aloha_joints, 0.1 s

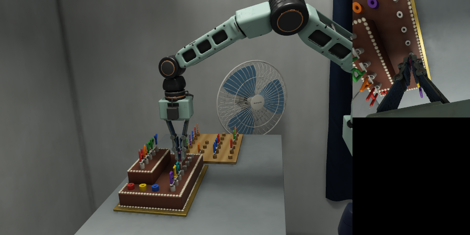R joints -36 52 -41 77 35 64 80, 610 126 130, 0 0 -100, -100 -1 0, 6. Torso joints 440. Base. Camera 302 1108 539, 29 -92 -27, -96 -28 -8
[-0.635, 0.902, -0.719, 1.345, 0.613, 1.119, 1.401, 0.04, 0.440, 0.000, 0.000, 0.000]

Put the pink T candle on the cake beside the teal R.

[-0.634, 0.906, -0.717, 1.347, 0.615, 1.113, 1.400, 0.00, 0.440, 0.000, 0.000, 0.000]
